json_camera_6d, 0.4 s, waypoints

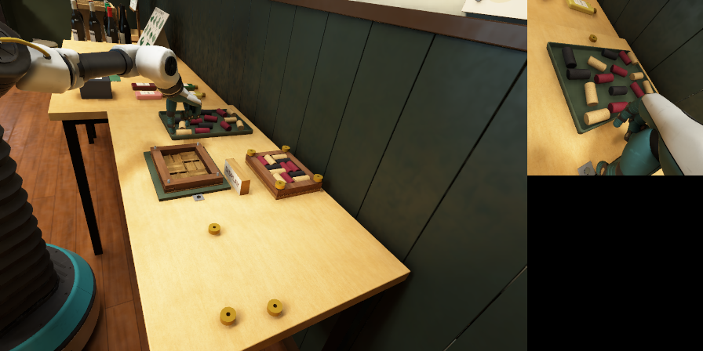R -249 -149 848, -17 83 54, 40 -44 80, 35, tips 15 12 124, 15 80 126, 6 44 74, -10 41 66, -22 39 59. Base. Camera 430, 15 -83 -53
{"arm": {"position": [-0.249, -0.149, 0.848], "rotation": [-0.900, -0.350, 0.259, 0.402, -0.439, 0.804], "gripper": 0.035, "thumb": [0.015, 0.012, 0.124], "index": [0.015, 0.080, 0.126], "middle": [0.006, 0.044, 0.074], "ring": [-0.010, 0.041, 0.066], "little": [-0.022, 0.039, 0.059]}, "base": [0.000, 0.000, 0.000]}

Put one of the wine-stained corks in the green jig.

{"arm": {"position": [-0.253, -0.170, 0.886], "rotation": [-0.531, -0.522, 0.667, 0.833, -0.180, 0.523], "gripper": 0.036, "thumb": [0.015, 0.011, 0.124], "index": [0.015, 0.082, 0.126], "middle": [0.006, 0.043, 0.074], "ring": [-0.010, 0.041, 0.066], "little": [-0.021, 0.039, 0.059]}, "base": [0.000, 0.000, 0.000]}
